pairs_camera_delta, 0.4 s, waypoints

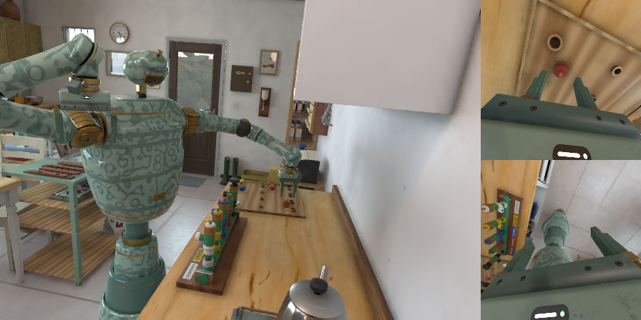R -395 -57 770, -8 96 26, -90 4 -43, 110. L 241 177 1520, -8 96 25, -99 -6 -9, 52. Base. Camera 619, 8 -96 -26

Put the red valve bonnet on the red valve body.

R: position x=+0 y=+0 z=+0 | L: position x=-3 y=+46 z=+11 rotation rx=+0.4 ry=+0.1 rz=+0.0 | base forward=+0 left=+0 turn_left=+0.0
